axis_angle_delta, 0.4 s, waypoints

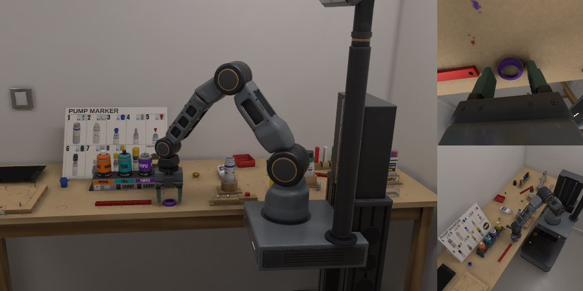R 432 -189 25, 0 1 -100, -100 -3 0, 60. Base. Camera 384 1246 647, -8 -95 -29, -100 8 1

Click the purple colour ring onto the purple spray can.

position: 0.0 0.0 -1.2; rotation: -0.54 -0.50 0.67 0.6
